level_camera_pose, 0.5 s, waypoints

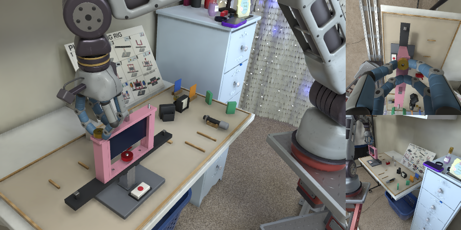R -124 361 519, 5 99 9, -88 0 48, 17, tips 17 -17 146, 18 16 146, -18 5 142, -18 -5 142. Base. Camera 1429, 4 52 85, 100 -7 0
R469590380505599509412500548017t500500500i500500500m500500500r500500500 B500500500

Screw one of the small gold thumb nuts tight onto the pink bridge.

R469590380507599508420500560002t502523489i499468483m500480489r500520488
